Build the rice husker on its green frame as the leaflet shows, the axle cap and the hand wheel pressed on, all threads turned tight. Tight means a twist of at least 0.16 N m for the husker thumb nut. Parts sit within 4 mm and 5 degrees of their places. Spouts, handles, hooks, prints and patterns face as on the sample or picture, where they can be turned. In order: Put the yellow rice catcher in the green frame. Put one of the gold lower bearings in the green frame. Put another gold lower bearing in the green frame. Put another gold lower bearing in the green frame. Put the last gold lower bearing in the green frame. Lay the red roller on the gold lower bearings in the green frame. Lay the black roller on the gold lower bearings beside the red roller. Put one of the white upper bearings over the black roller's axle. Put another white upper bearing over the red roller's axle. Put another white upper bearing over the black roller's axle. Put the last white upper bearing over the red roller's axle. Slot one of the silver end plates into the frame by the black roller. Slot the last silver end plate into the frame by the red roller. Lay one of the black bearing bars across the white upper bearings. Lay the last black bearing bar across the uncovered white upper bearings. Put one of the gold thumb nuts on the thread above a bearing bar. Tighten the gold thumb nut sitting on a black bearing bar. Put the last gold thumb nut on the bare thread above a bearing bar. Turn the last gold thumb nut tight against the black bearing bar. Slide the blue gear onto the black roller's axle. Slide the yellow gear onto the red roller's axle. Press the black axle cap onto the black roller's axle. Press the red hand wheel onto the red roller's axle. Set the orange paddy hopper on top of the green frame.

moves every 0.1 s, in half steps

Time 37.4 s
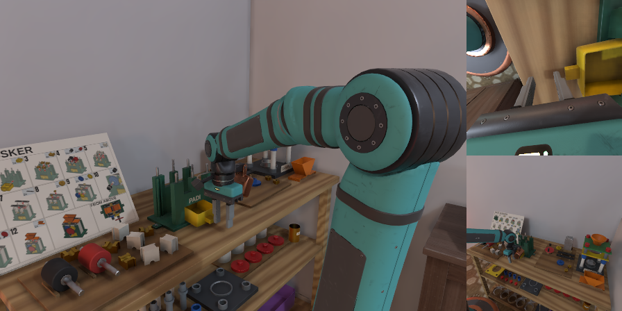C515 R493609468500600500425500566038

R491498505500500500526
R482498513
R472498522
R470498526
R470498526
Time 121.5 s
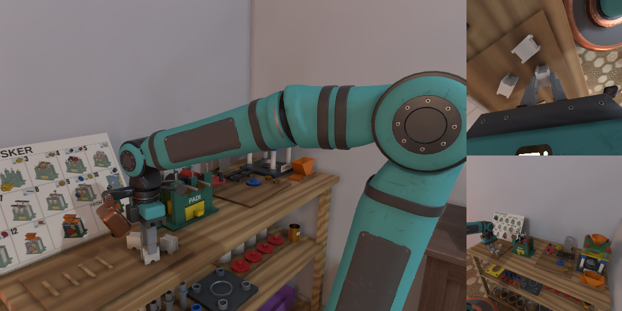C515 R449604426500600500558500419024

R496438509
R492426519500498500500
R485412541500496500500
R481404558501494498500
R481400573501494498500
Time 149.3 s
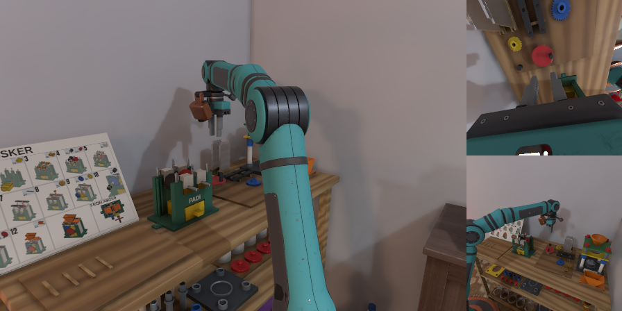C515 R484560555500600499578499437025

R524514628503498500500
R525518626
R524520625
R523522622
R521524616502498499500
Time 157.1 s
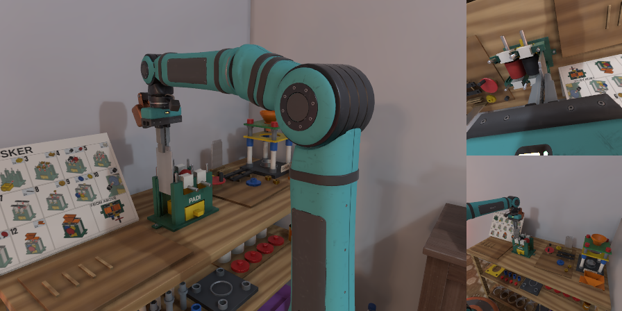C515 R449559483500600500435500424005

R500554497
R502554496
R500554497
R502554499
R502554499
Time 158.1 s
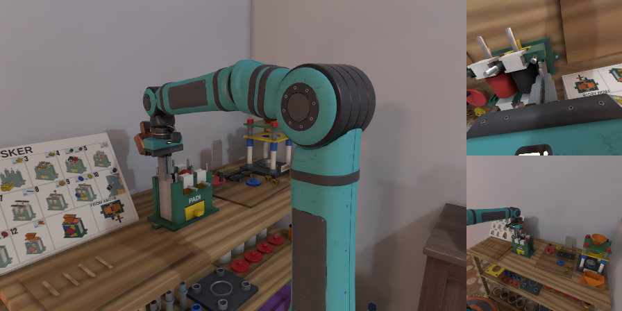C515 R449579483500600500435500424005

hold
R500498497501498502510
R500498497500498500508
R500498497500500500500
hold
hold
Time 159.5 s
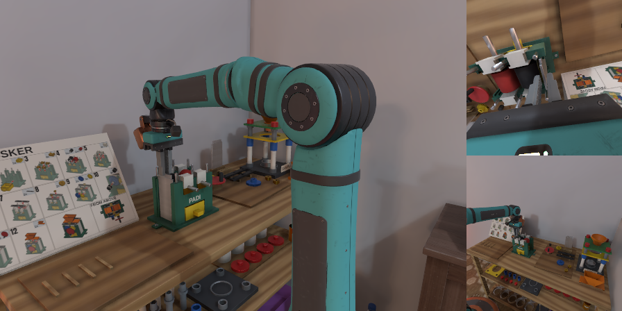C515 R449573483500600500435500424013

R518436545500518500500
R527452577500530500512
R537466608500540500500
R538474621500546500500
R541474627500548500500
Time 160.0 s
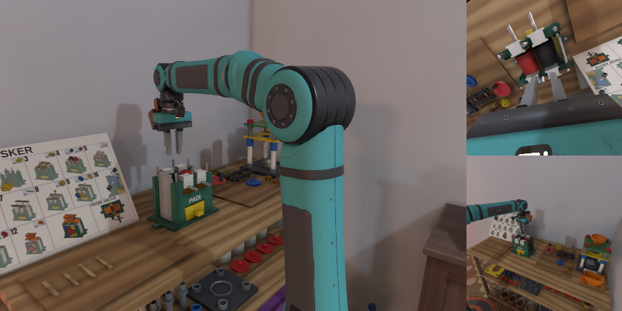C515 R454563500500600500420500441025

R539478629500548500500
R539480630501548498500
R537486631501548498500
R536488632503546499500
R537492631503546499500
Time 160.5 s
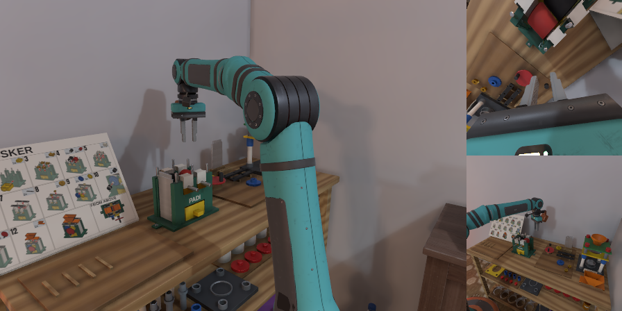C515 R463559530500600499403500474025

R537494632502546499500
R535498631500548500500
R534502631500548500500
R534506630500548500500
R534510629502548498500
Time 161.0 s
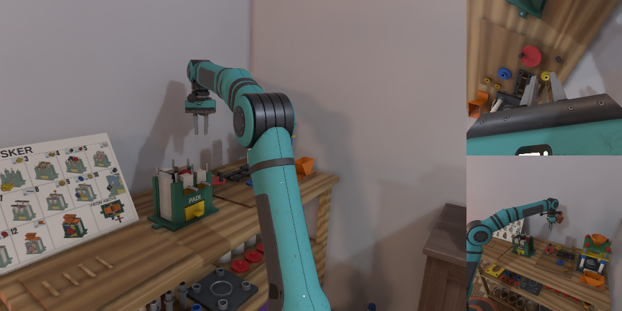C515 R471559560500600499401500510025

R535514627502548500500
R535518626502548500500
R536520625500546500500
R535524621500546500500
R535528613500544500500
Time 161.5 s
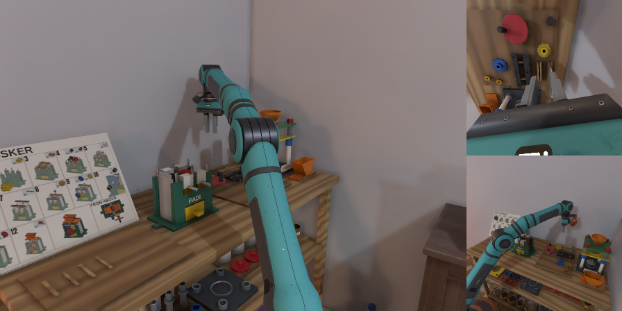C515 R479564588499600500411500545025

R530524590502536499500
R522518564502526499500
R513508533502514499500
R503502510500506500500
hold
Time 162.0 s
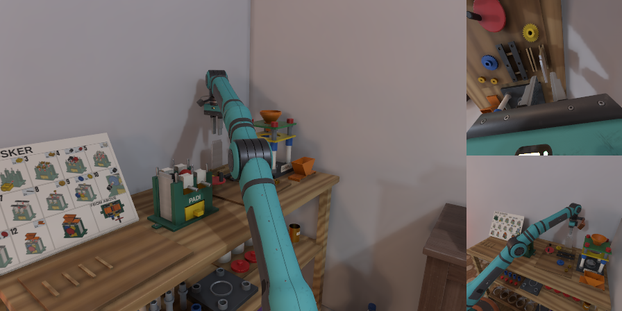C515 R483568603500600500421500562025

R499496496
R500498497
hold
R500500497
R501512494
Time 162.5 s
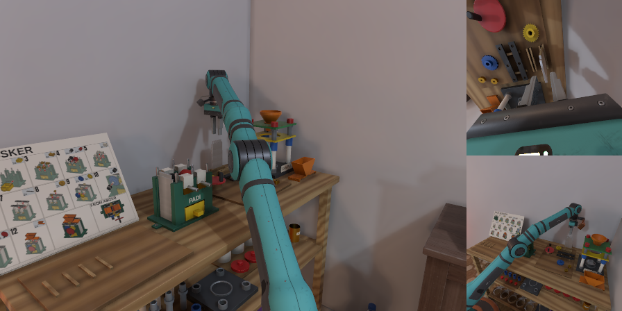C515 R483568603500600500421500562025

R501528494
R499540493
R501542494
R499540496
R500534497
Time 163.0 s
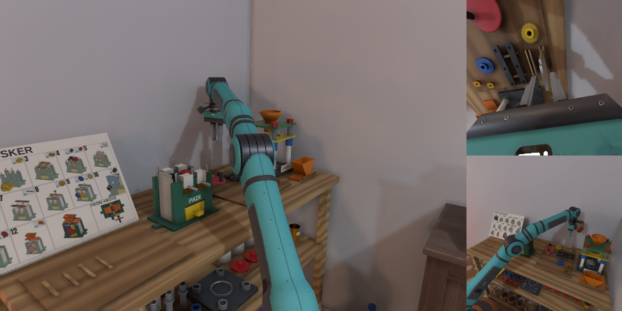C515 R483576602500600500421500561025

R500520497
hold
hold
R500496497500500500475
hold
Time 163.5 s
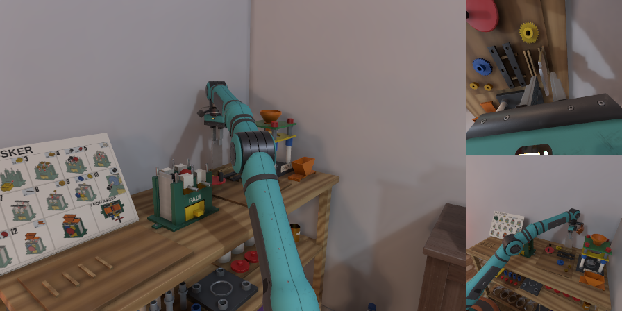C515 R483579602500600500421500561025

hold
hold
hold
hold
R500480497
R499460496
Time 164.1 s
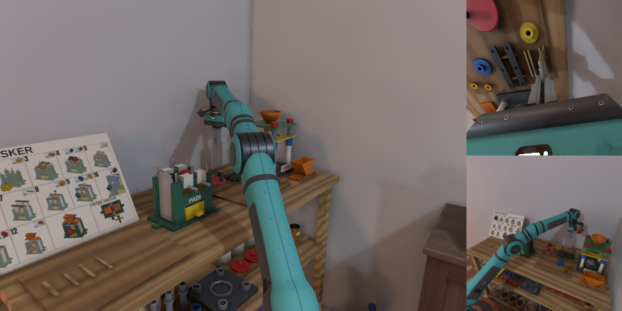C515 R483578603500600500421500561005

R499440493
R499432486502496499500
R497440467502486499500
R494450449500474500500
R490456426500464500500
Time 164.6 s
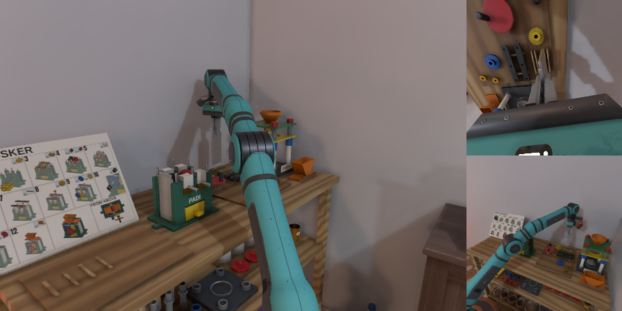C515 R482566597500600500415500553005

R490454413500460500500
R489454402500456500500
R490454400500456500500
R488454399501454502500
R487452399500454500500
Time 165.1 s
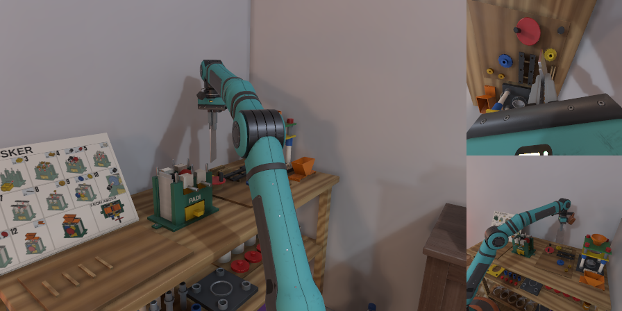C515 R480557576500600500402500522005

R487450398500454500500
R489452396500456500500
R488454397500456500500
R487454394500454500500
R486456396500454500500
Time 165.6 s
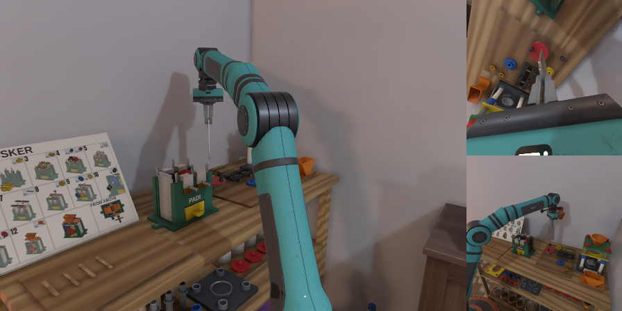C515 R477548554501600500401501487005

R488456396500454502500
R487458398500456502500
R488462398500456500500
R488466400500456500500
R488468399500454500500
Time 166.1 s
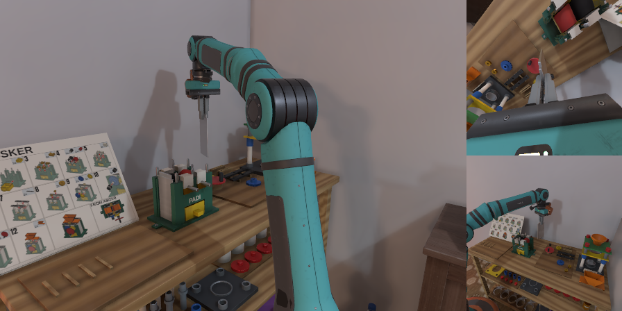C515 R474540531500600500411500454005

R487470401500454500500
R488474404500456500500
R487480407500458500500
R490488419499462502500
R492506440499472501500
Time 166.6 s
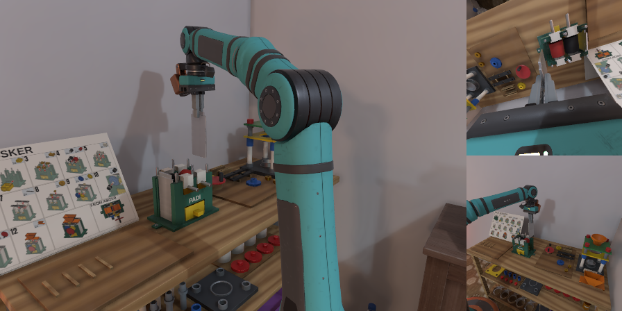C515 R472536512500600500431500428005

R496524462500482500500
R498540483
R501542492500498500500
R502528496
R500512497
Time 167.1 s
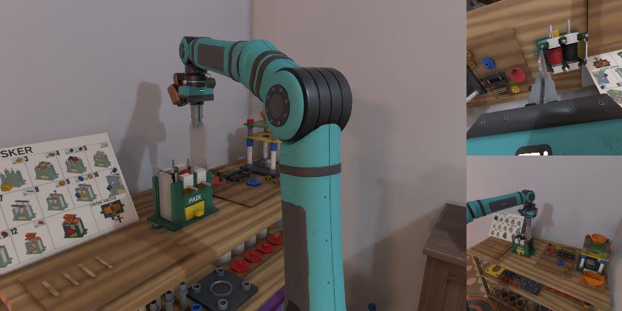C515 R471544509500600500435500424005

hold
hold
hold
R500502497
R500510497
R502514496
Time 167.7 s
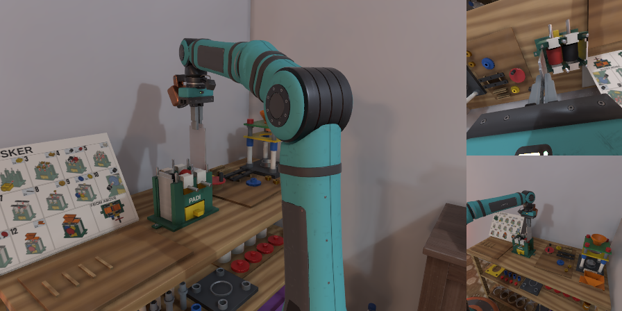C515 R471546509500600500435500424005

R502514499
R502510499
R500508497
hold
hold
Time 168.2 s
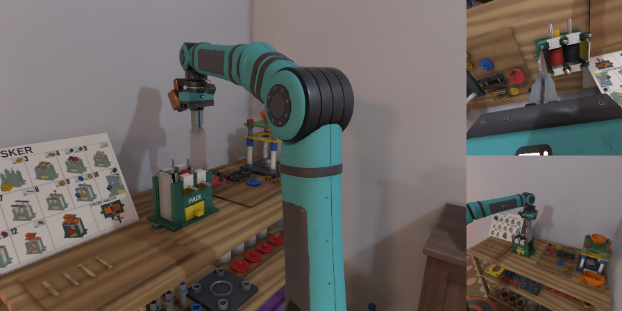C515 R471548509500600500435500424005

hold
hold
R500512497
R500528497
R500546497
R500552497
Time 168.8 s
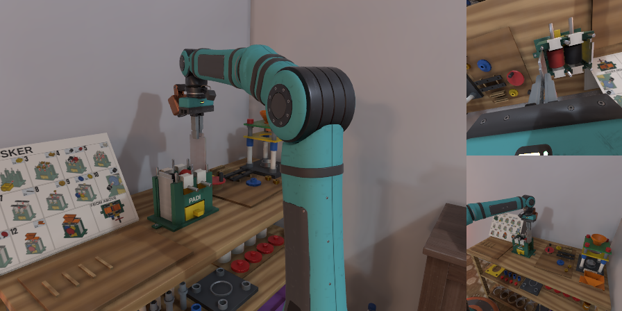C515 R471554509500600500435500424005

R500554497
R500554497
R500554497
R500552497
R500552497
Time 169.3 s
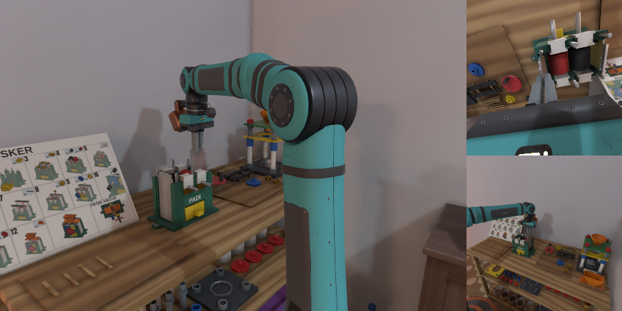C515 R471567509500600500435500424005

R500554497499498498500
R500552497
R500550497
R500538497
R500526497
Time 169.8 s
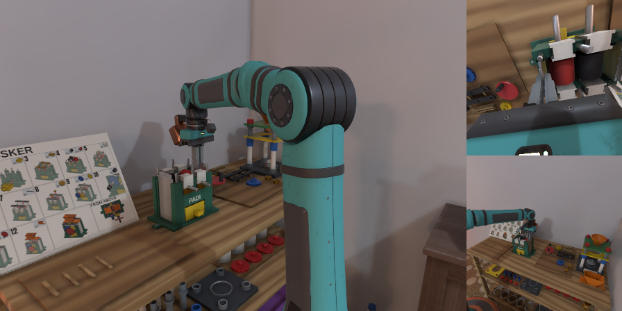C515 R471578509501600499435500424005

R502512499
hold
hold
hold
R499498498500500500510
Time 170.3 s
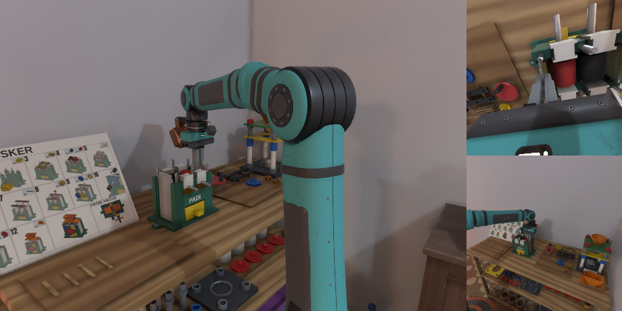C515 R471579509500600499435500424006

R499498498500500500508
hold
R500498497
hold
hold
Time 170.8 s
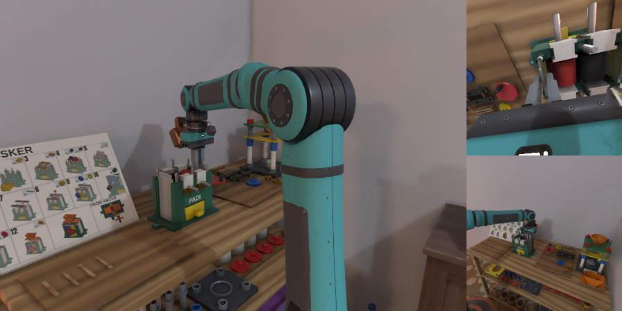C515 R471580509500600499435500424013

R500476497
R502456499
R504442502502504499500
R506444508502508499500
R513456518500518500500
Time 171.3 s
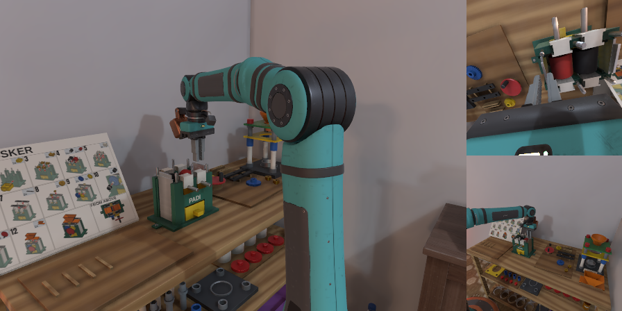C515 R472571510501600500433500426013

R516468531501530502529
R524484543500540500500
R526494553500546500500
R526506562500546500500
R527512567500548500500
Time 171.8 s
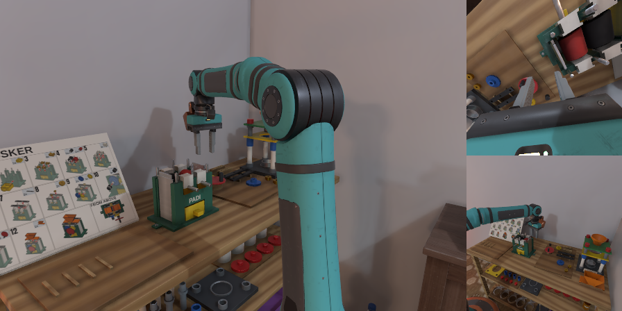C515 R477569521500600499413500450042

R526520571501548498500
R526526575501548498500
R526532577503546499500
R527536581502546501500
R529540583502548501500
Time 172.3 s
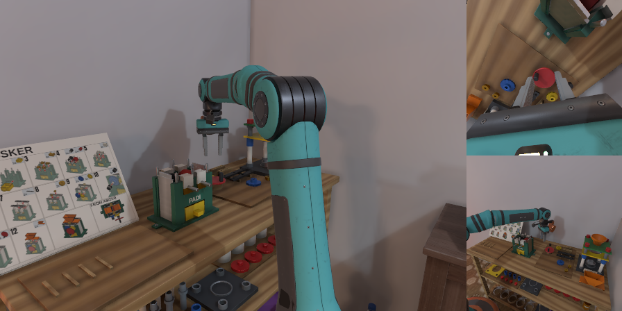C515 R483576539500600499401500484042

R530544587500548500500
R530548590500548500500
R530550591502546500500
R535552593502546500500
R538550595502546498500
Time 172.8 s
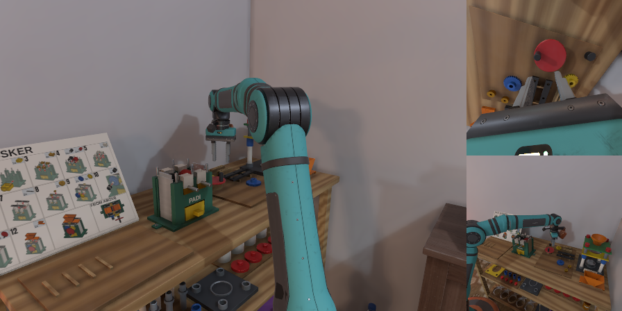C515 R490587559499600499402500521042

R540550599500548498500
R541550599502548500500
R545548597502546499500
R548544593502544499500
R539534577500536500500
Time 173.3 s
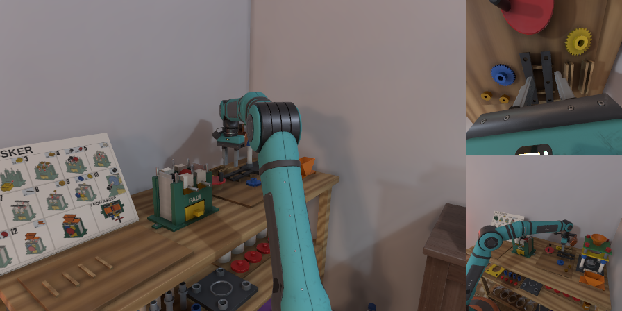C515 R499598581500600499416500554042

R529524557500528500500
R518510529
R507502510502506499500
hold
hold
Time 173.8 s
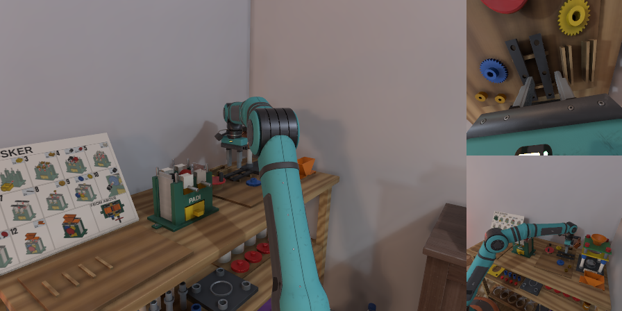C515 R502601587500600500421500562042

hold
R500512497
R500528497
R500542497
R499540498
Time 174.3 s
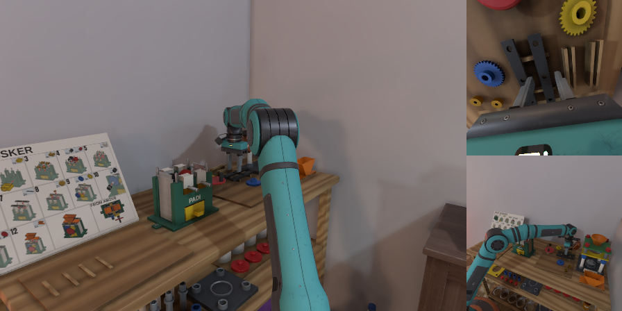C515 R502606587500600500421500562042

R499526498
R500510497
hold
R500496497500500500460
R500496497500500500460
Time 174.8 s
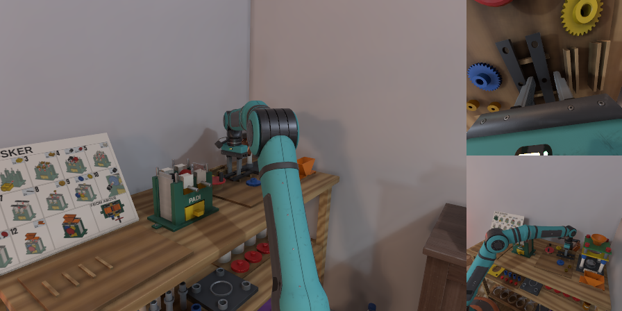C515 R502609587500600500421500562027

R499496498500500500462
R500498497
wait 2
R499480496
R494462492
R480440475
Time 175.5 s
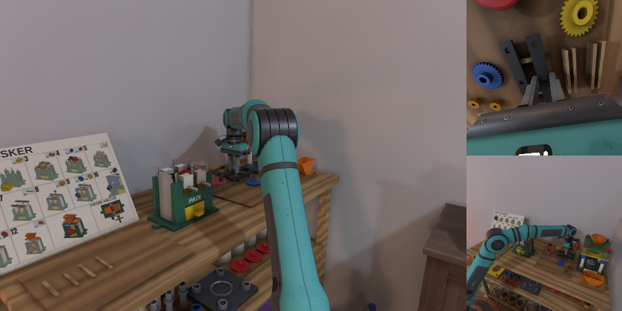C515 R502606587500600499421500562022

R464430454
R448422434
R438420421502502499500
R436424415500502500500
R436426413
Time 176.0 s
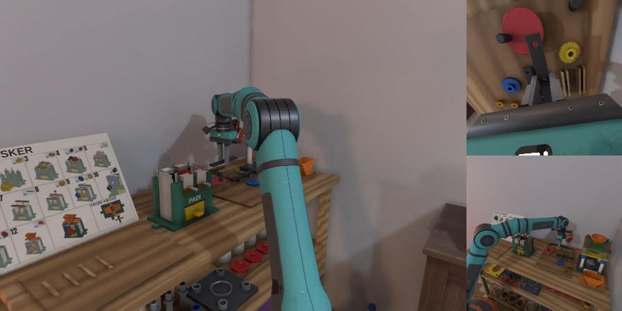C515 R490590572501600500422500562022

R439428410
R438430406500502500500
R437432405
R438434404
R440438401
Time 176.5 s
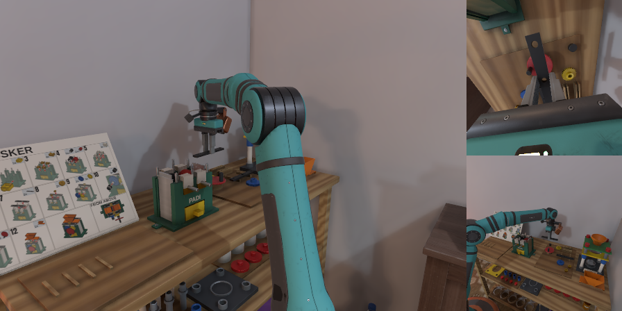C515 R476575552501600500422500563022

R442442400498502501500
R441446396
R441450393
R444456391500502500500
R444462388
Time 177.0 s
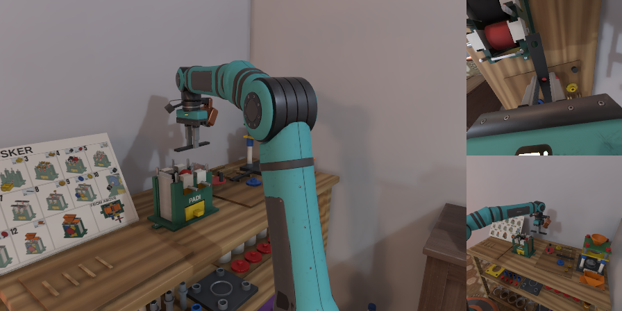C515 R463565529501600500423500564022

R444470385
R447478385
R454492392498502501500
R463506406
R475522437
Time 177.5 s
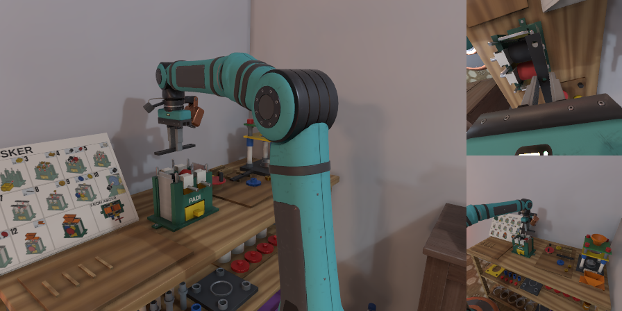C515 R453563506500600500424500565022

R487530464
R497524487
hold
hold
R500496497
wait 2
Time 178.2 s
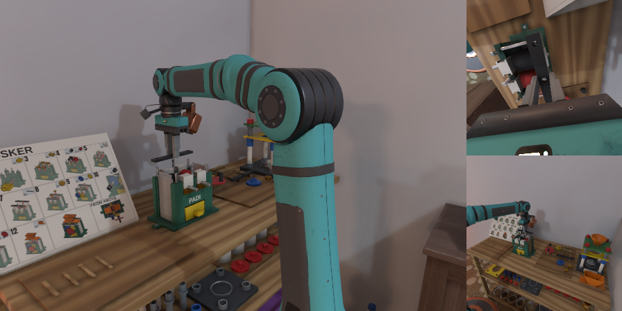C515 R451567503500600499424501565022

R500502497503500500500
R502508499
R502512499503500503500
R500510500501500502500
hold
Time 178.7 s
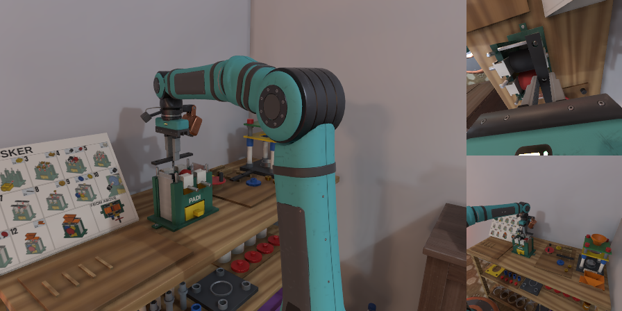C515 R452569503499600501424499565022

R500500497
hold
hold
R500504497
R500512497
R500516497
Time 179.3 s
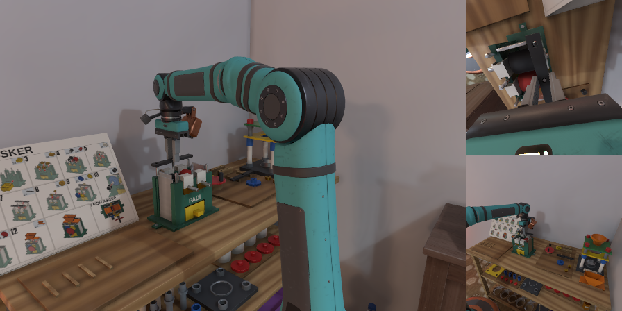C515 R451571503500600501424499565022

R502512499
hold
R502500499
R500498497
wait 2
R500504497
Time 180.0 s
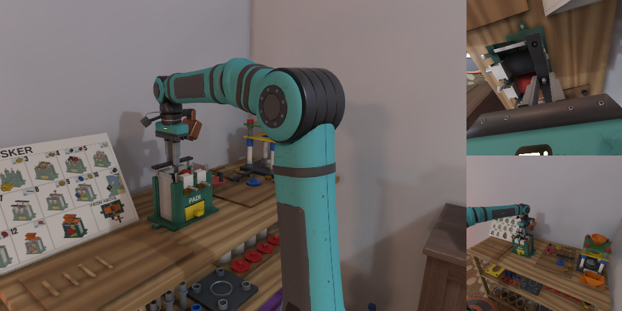C515 R451572503500600501424499565022

R502512499
R502516499
R502514499
hold
hold
